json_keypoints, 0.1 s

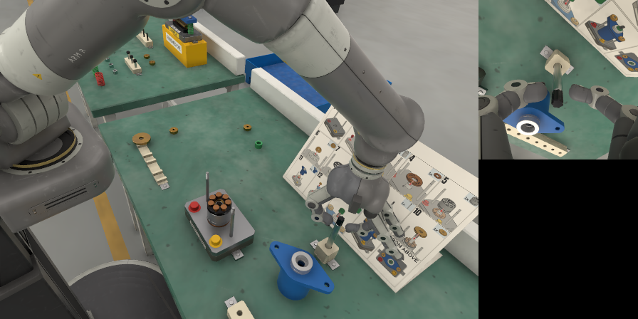R 500 -424 121, 0 0 -100, 47 -88 0, 27, tips 0 -26 158, 30 124 157, 0 24 160, -30 122 159. Base. Camera 49 -566 665, 51 54 -67, 77 -64 6
{"arm": {"points": [500.4, -423.8, 241.3, 489.4, -403.5, 121.2, 511.3, -445.2, 121.4], "thumb": [0.0, -26.4, 158.2], "index": [30.3, 124.2, 157.4], "middle": [0.0, 23.9, 160.0], "ring": [-30.3, 122.2, 159.3]}, "base": [0.0, 0.0, 0.000]}

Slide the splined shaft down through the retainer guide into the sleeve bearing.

{"arm": {"points": [500.2, -423.8, 232.2, 489.6, -403.8, 112.0, 511.4, -445.2, 112.3], "thumb": [0.0, -26.1, 158.1], "index": [30.3, 124.1, 157.9], "middle": [0.0, 23.9, 160.7], "ring": [-30.3, 126.0, 155.4]}}
